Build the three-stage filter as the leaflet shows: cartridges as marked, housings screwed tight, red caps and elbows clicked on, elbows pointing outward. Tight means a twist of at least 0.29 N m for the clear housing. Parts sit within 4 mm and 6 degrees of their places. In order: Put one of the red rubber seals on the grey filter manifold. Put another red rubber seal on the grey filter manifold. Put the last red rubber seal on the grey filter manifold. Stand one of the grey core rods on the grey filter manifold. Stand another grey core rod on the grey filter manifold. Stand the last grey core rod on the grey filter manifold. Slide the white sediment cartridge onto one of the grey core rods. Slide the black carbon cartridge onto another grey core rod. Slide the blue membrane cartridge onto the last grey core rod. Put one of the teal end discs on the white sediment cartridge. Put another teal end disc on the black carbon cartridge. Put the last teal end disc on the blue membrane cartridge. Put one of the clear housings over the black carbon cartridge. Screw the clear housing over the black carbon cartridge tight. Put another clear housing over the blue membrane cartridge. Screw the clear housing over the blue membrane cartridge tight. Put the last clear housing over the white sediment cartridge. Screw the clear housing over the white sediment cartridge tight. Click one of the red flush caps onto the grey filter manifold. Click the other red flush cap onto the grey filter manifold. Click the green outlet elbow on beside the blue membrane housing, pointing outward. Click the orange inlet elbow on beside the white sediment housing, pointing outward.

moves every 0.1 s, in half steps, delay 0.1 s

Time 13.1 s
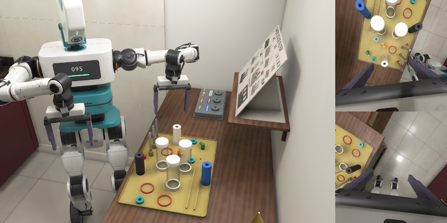C532 R407685483500600500402500481128e339639508 L499690550495600501402496481128e525647616

Re497500501 L479510484498512495500e503516470
L484506486498510495500e503512475
L490504489499508497500e502508481
L494502493e501502489
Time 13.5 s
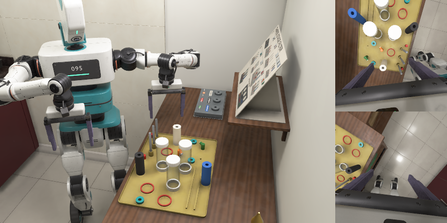C532 R407685483500600500402500481128e339639508 L495692547499600500401499489128e525650611

L497500496500502500500
hold
hold
L501516503500496500460
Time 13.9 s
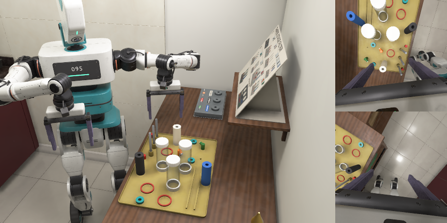C532 R407685483500600500402500481128e339639508 L494692546500600500400500491128e525651610

L501536503500490500460
L501558503500486500460
L500572504498486499500
L501570503498488499460
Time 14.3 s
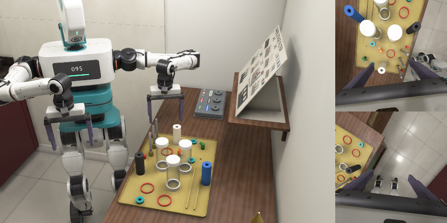C532 R407685483500600500402500481128e339639508 L494700547500600501401500485118e525650613

L501560503500492500500
L500544500
L500528500
L500514500
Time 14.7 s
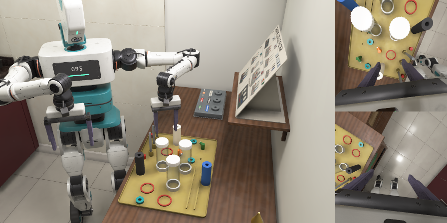C532 R407685483500600500402500481128e339639508 L494714547500600501402500478078e525649615

hold
hold
hold
L503516499
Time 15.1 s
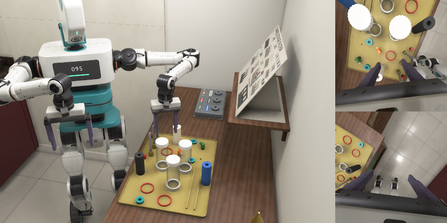C532 R407685483500600500402500481128e339639508 L494715547500600500402500478078e525649616

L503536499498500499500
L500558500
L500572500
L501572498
